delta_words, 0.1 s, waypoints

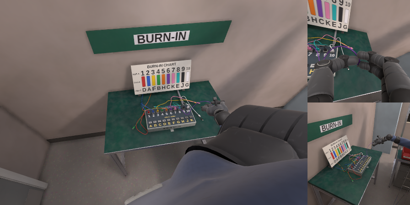R 378 718 578, 17 57 80, 96 -28 -1, 0, tips 0 -12 158, 15 4 159, -15 11 161. Base. Head -35 50. Camera 952, -1 77 64, 100 1 0

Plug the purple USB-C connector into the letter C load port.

R down 1 away 1 tipaway 0 open 1t500504498i500498498m500493496 B545599501 E501500
